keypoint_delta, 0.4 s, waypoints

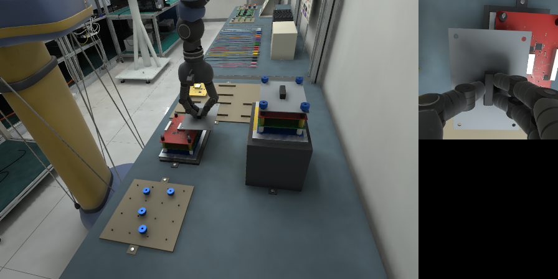R -61 412 684, 1 100 1, -98 0 21, 9, tips 0 -15 176, 15 15 178, -15 16 178. Base. Camera 538, -4 62 78, 100 7 0

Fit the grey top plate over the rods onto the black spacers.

R478499473490501501507501497t500514494i500488496m500490496 B500500500
